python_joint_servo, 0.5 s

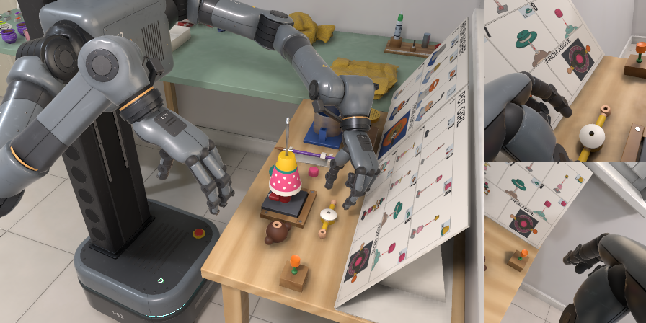R joints 17 62 12 129 61 -99 32, 508 -351 238, 0 0 -100, 100 0 0, 96, tips 17 -13 122, 29 106 123, 6 107 125, -18 107 121. L joints 70 29 -63 70 85 -48 19, 681 -64 56, -23 -32 -92, -82 57 1, 37, tips 17 -9 124, 27 -81 125, 6 -44 75, -13 -40 66. Torso joints 511. Base. Camera 836 -779 680, -39 70 -60, 88 47 -3
right.servo_j([0.290, 1.079, 0.216, 2.248, 1.058, -1.731, 0.567])
right.gripper.move(0.096)
right.move_thumb(0.017, -0.013, 0.122)
right.move_index(0.029, 0.106, 0.123)
right.move_middle(0.006, 0.107, 0.125)
right.move_ring(-0.018, 0.107, 0.121)
left.servo_j([1.218, 0.514, -1.107, 1.214, 1.490, -0.833, 0.340])
left.gripper.move(0.037)
left.move_thumb(0.017, -0.009, 0.124)
left.move_index(0.027, -0.081, 0.125)
left.move_middle(0.006, -0.044, 0.075)
left.move_ring(-0.013, -0.040, 0.066)
torso.move(0.511)
base.move(0.000, 0.000, 0.000)

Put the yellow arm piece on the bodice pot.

right.servo_j([0.289, 1.078, 0.216, 2.247, 1.058, -1.731, 0.566])
left.servo_j([1.223, 0.463, -1.102, 1.121, 1.507, -0.826, 0.270])
left.gripper.move(0.033)
left.move_thumb(0.017, -0.010, 0.123)
left.move_index(0.027, -0.080, 0.125)
left.move_middle(0.006, -0.044, 0.074)
left.move_ring(-0.013, -0.040, 0.067)
